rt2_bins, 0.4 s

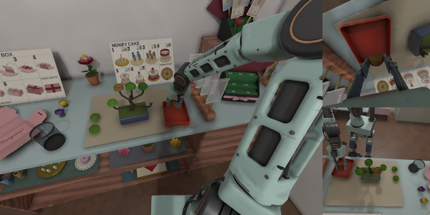R 548 59 92, 41 6 -91, -15 99 0, 47. Camera 0 135 617, 70 -1 -72, -1 -100 0

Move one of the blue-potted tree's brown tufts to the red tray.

0 130 121 93 127 127 119 185
